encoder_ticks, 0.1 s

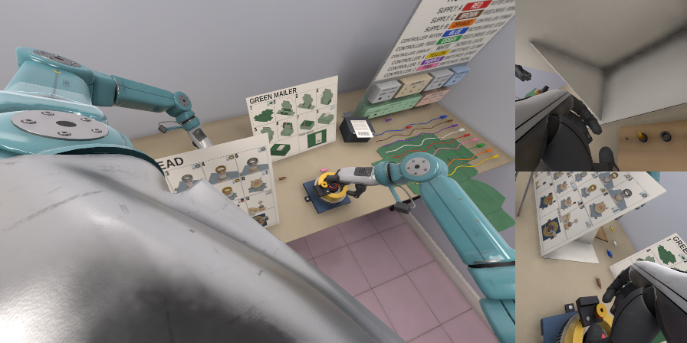R joints 54 17 -62 75 81 -69 -56, 450 -13 155, 0 0 -100, -15 99 0, 21, tips 16 22 106, 17 71 107, 6 44 74. L joints 53 82 -91 81 135 -60 -120, 282 460 106, 0 0 -100, 4 100 0, 11, tips 17 -28 107, 18 -66 107, 6 -44 74. Torso joints 432. Base. Head 39 58. Camera 86 43 674, 41 33 -85, 63 -78 0
2664,2245,1337,2899,2972,1259,1410,21,16,22,106,17,71,107,6,44,74,2646,2976,1009,2973,3582,1370,685,11,17,-28,107,18,-66,107,6,-44,74,432,0,0,2048,2492,2711

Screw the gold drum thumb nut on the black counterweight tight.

2664,2245,1337,2899,2973,1259,1410,21,16,21,106,17,72,107,6,44,74,2646,2975,1009,2972,3582,1370,685,12,17,-28,107,18,-66,108,6,-44,74,432,0,0,2049,2492,2711
